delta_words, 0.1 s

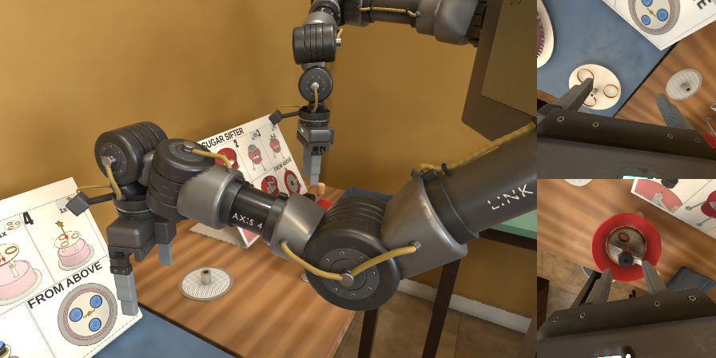R 104 308 790, 0 100 0, -15 0 99, 52. L -176 362 465, 0 100 0, 15 0 99, 110. Base. Camera 528, 1 38 93, 100 -2 0

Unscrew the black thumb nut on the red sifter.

R down 8 tipaway 0 L right 0
